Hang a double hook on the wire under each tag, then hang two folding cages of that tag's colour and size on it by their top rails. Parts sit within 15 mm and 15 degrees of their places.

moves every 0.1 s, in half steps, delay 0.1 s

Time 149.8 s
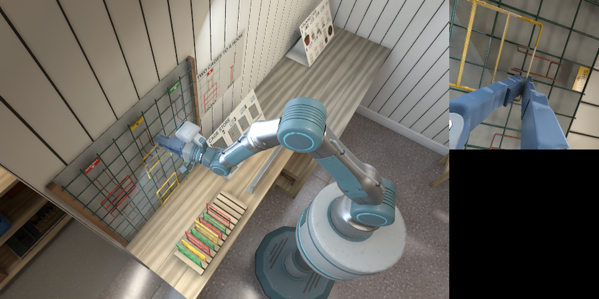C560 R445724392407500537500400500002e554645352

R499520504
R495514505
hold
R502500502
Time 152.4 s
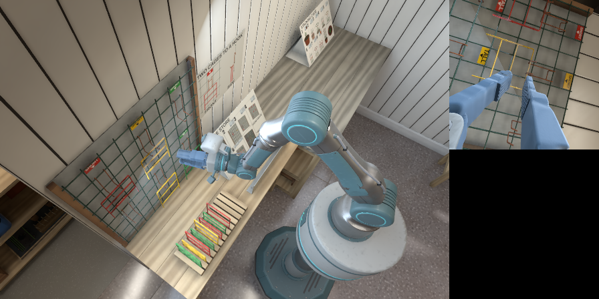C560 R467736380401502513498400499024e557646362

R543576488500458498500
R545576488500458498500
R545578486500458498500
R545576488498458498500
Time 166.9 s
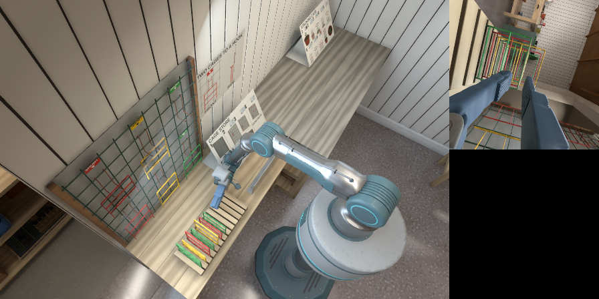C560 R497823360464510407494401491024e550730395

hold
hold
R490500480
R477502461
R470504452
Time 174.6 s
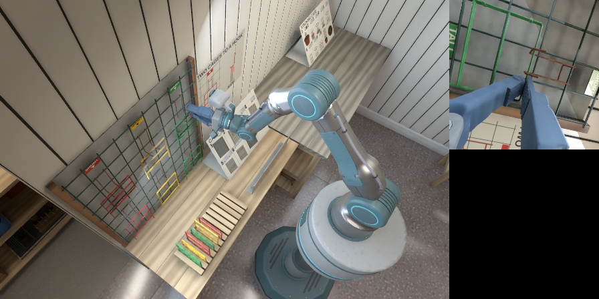C560 R471729432407500537500400500002e567646378

R502494498
hold
R501494496
hold
R500496498
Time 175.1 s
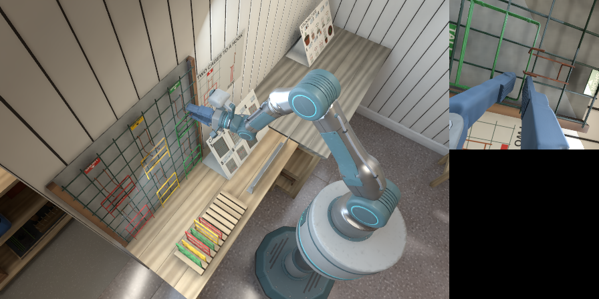C560 R471728432407500537500400500017e567646378

hold
hold
hold
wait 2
R523488484
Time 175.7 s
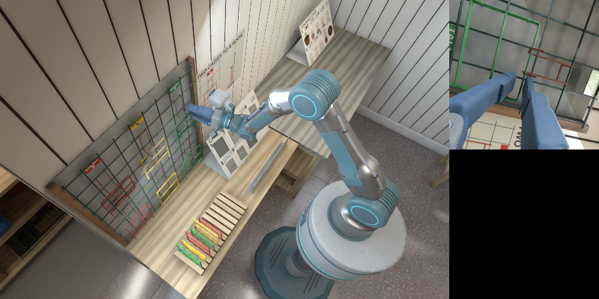C560 R471728432407500537500400500017e567646378

R545480468
R566474453
R571478446500496500507
R560506440500486500500
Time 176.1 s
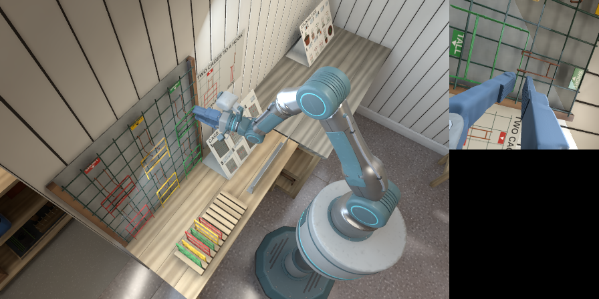C560 R482725424407500536500400500017e573639374

R543540435500474498500
R523572433500464498500
R510582435500460498500
R506588436500458498500
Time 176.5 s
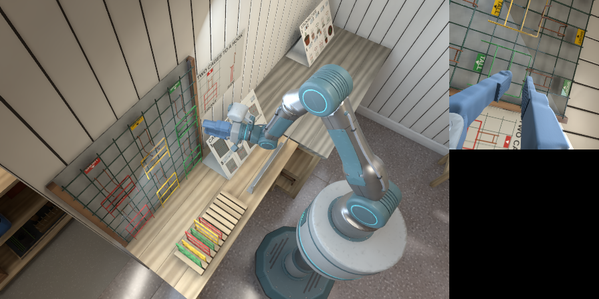C560 R487736412401502517498400499024e572645381

R506588434500458498500
R508590434500458498500
R508590434501458496500
R508590434501456496500
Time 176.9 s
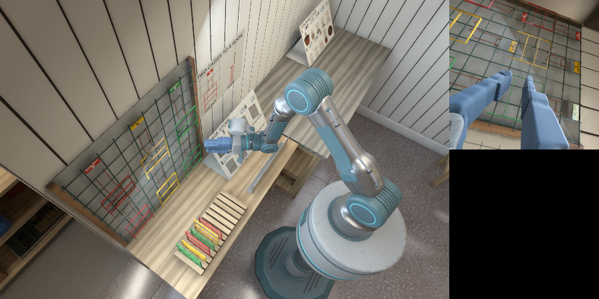C560 R488754399401503489497400498024e566659392

R508590434499456496500
R510590435498458498500
R510590435500458498500
R510588435501458496500
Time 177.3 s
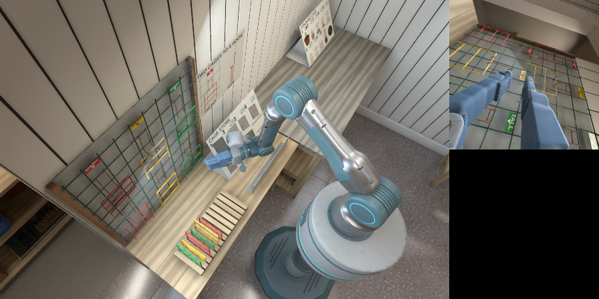C560 R490773387408505461496400497024e561676399

R510588437501458496500
R510588437501460496500
R512588437501460496500
R512586437503460496500
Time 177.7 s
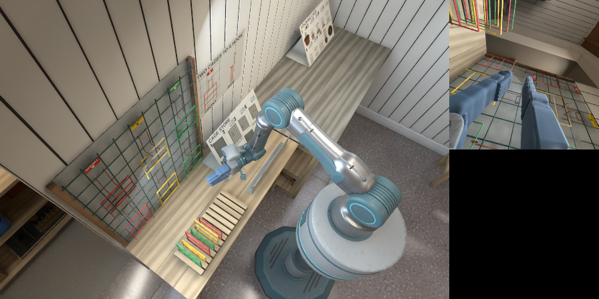C560 R492791374423507437494400496024e556694401

R511588439503460496500
R509588439501460496500
R509586441501460496500
R504582444503462496500
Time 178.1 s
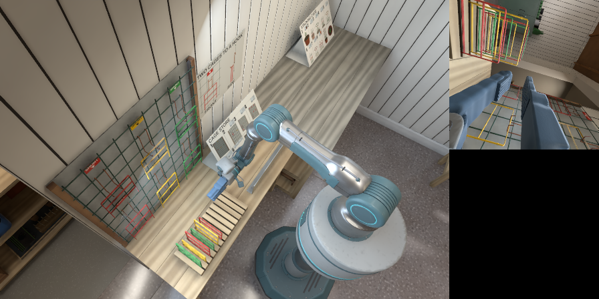C560 R493809362444509418494400494024e550712397

R501576449502466498500
R497560459500472498500
R495542471500480498500
R497520485502490498500
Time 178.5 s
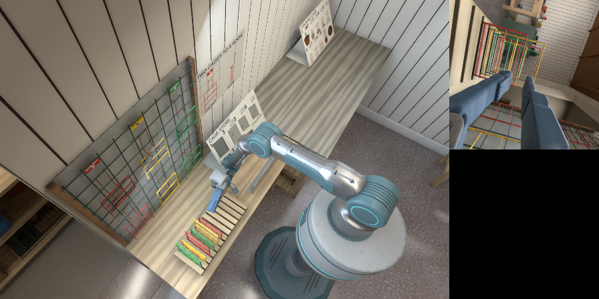C560 R493822354462510408494400492024e546728391

R501506494
hold
R502496500500500500500
hold
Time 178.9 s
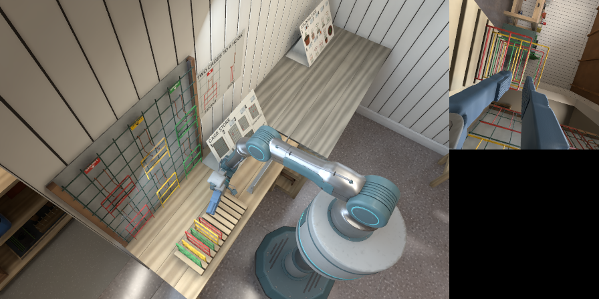C560 R493823354464510407494401491024e546729391

hold
R487500481
R476500465
R470502456
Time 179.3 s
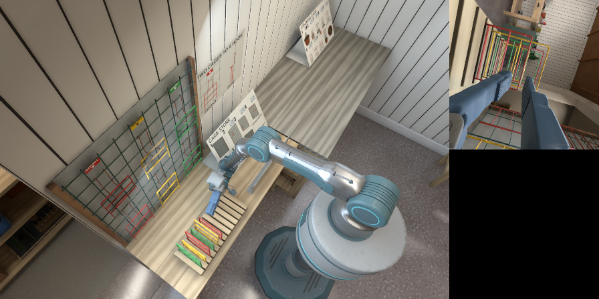C560 R490823351464510407494401492024e544730388

R473500458
R478502463
R483502470500500500476
R491504482
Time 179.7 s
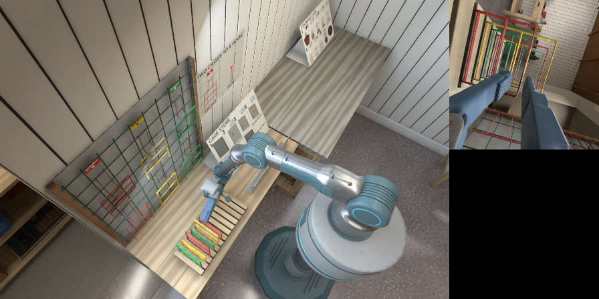C560 R485824343464510407494401491024e541731383

R497504493
hold
hold
hold
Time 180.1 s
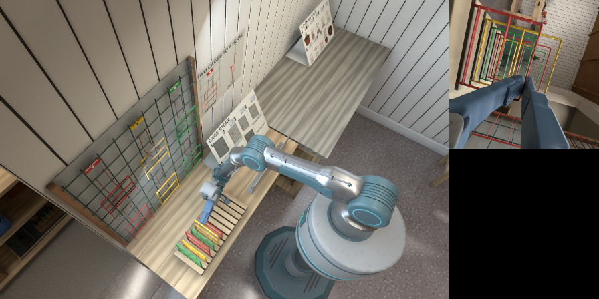C560 R484825342464510407494401492002e541732382

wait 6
R504470501
R504442501
R502418500
R502412502500502500500
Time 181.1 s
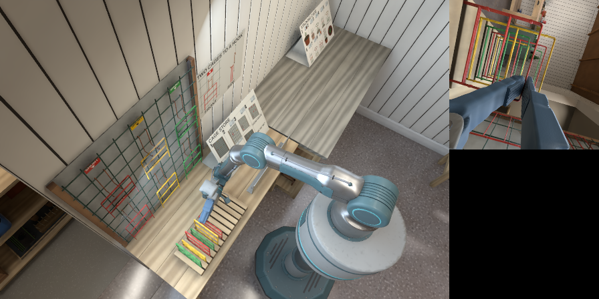C560 R484818342464510407494401491002e540722383

R499406516500510502500
R496404534500520502500
R491408549499530504500
R489414559497536504500
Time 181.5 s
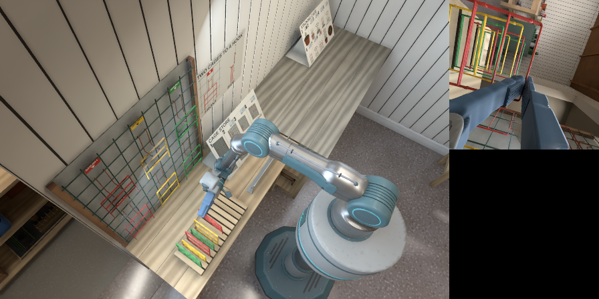C560 R484800347454511412494401491002e542702386

R488418563497540504500
R487418561497540504500
R482418552499540504500
R478418543499540504500
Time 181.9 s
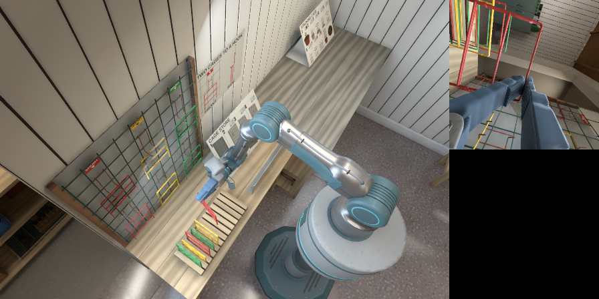C560 R481784359432508427494400494002e548686389

R470418531500542502500
R464418520500542502500
R457418504499542504500
R450420493499540504500
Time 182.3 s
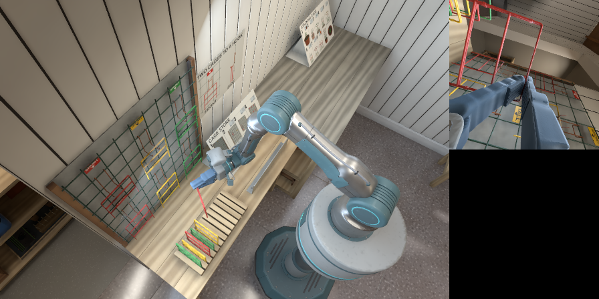C560 R474768365414507450494400496002e550670382

R445422478499538504500
R443426469499536504500
R442430463499536504500
R442432461500536502500
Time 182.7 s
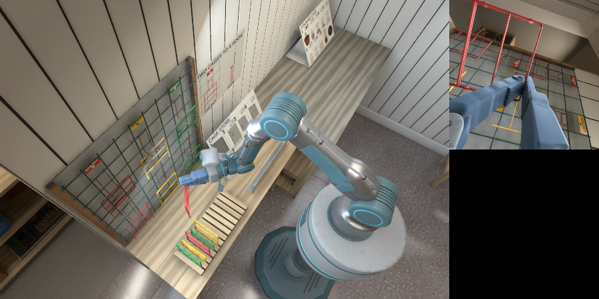C560 R463753361404504473496400498002e548657364

R442432461500534502500
R444432461500534502500
R446432462499534504500
R446432462499534504500
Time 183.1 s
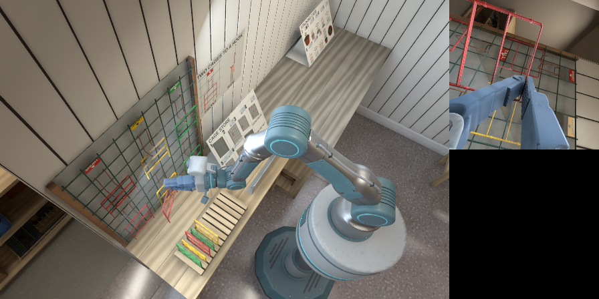C560 R451740354400503497497400499002e549648345

R446432464500534502500
R445436465500532502500
R444440471499532504500
R445450480499532504500
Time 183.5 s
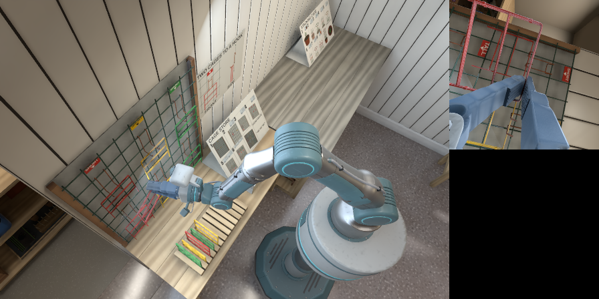C560 R439727347402501519499400499002e551644331

R450466493500528502500
R461482503500520502500
R478492508500510502500
hold
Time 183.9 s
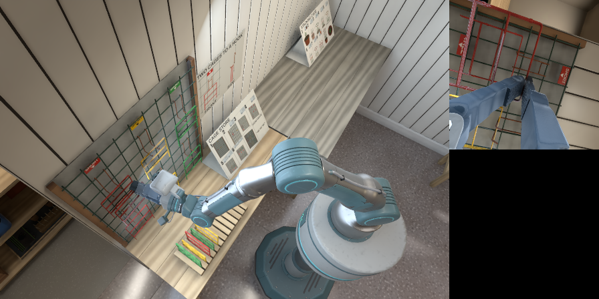C560 R430722345407500536500400500002e549647325

R504494501500500500500
hold
hold
R486498510500502500500
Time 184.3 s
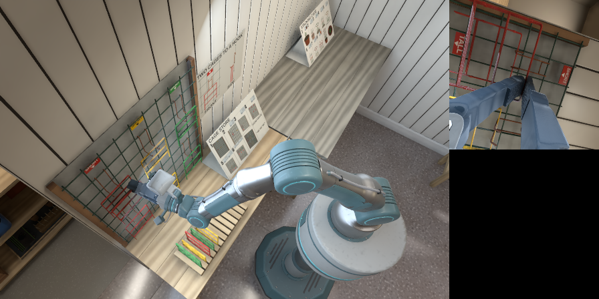C560 R429721346407500536500400500002e549647325

R471498523
R460498531500504500500
R460498531
R474508522500502502500
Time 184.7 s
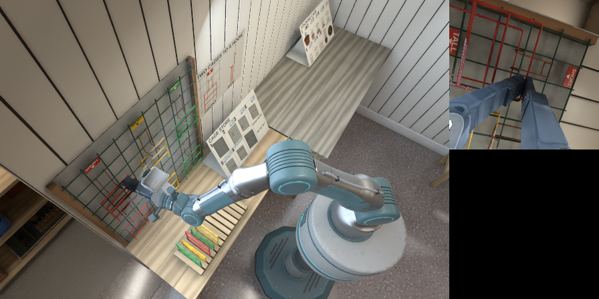C560 R423722350408500538500400500002e545651327

R490520512
R499526504
R502524502
R497516506
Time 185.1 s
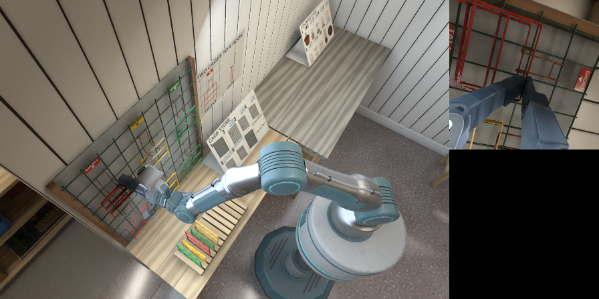C560 R419726352408500539500400500002e542655328

R492506509
R492498509
R499496504
hold
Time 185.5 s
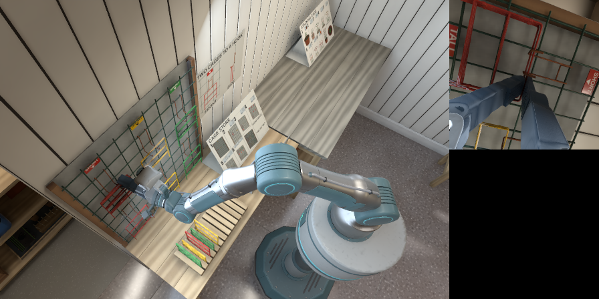C560 R418728354408500539500400500002e541657329

hold
hold
R504494501500502500511
hold
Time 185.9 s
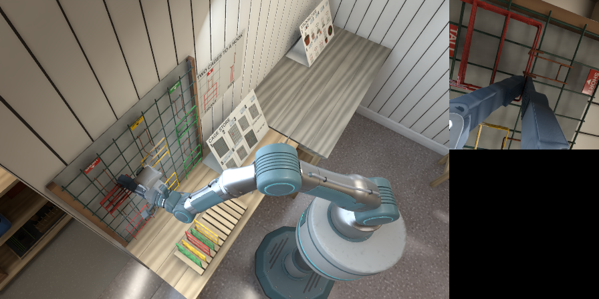C560 R418728354408500539500400500005e541657328

R504492501500500500500
R504494501
hold
hold
